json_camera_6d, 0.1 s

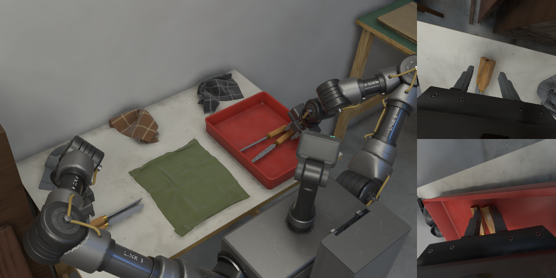R 284 -23 1754, -29 34 90, 52 84 -15, 26. L -349 230 1408, -3 72 70, -60 -57 56, 56. Base. Camera 1212, 3 -72 -69
{"right": {"position": [0.284, -0.023, 1.754], "rotation": [0.805, -0.422, 0.416, 0.519, 0.841, -0.151], "gripper": 0.026}, "left": {"position": [-0.349, 0.230, 1.408], "rotation": [-0.801, 0.397, -0.447, -0.597, -0.573, 0.562], "gripper": 0.056}, "base": [0.000, 0.000, 0.000]}

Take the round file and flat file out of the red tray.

{"right": {"position": [0.284, -0.024, 1.754], "rotation": [0.805, -0.421, 0.417, 0.518, 0.842, -0.151], "gripper": 0.035}, "left": {"position": [-0.349, 0.229, 1.408], "rotation": [-0.801, 0.397, -0.448, -0.597, -0.573, 0.562], "gripper": 0.056}, "base": [0.000, 0.000, 0.000]}
